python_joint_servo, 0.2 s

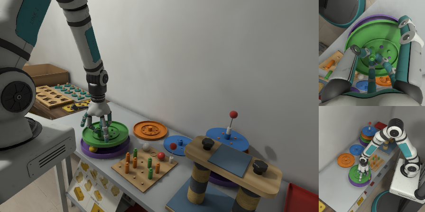R joints -6 27 130 0 23 22, 448 45 100, 0 0 -100, 96 -27 0, 11, tips 0 -13 145, 89 -29 145, 9 11 145, -8 11 145, -89 -29 145. Torso joints 745. Base. Camera -172 -459 583, 86 31 -40, 37 -92 9
arm.servo_j([-0.111, 0.472, 2.269, 0.007, 0.399, 0.378])
arm.gripper.move(0.011)
arm.move_thumb(0.000, -0.013, 0.145)
arm.move_index(0.089, -0.029, 0.145)
arm.move_middle(0.009, 0.011, 0.145)
arm.move_ring(-0.008, 0.011, 0.145)
arm.move_little(-0.089, -0.029, 0.145)
torso.move(0.745)
base.move(0.000, 0.000, 0.000)

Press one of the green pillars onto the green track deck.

arm.servo_j([-0.112, 0.467, 2.270, 0.005, 0.404, 0.380])
arm.gripper.move(0.000)
arm.move_thumb(0.000, 0.013, 0.126)
arm.move_index(0.090, -0.029, 0.145)
arm.move_middle(-0.006, -0.008, 0.129)
arm.move_ring(0.006, -0.010, 0.128)
arm.move_little(-0.090, -0.029, 0.145)
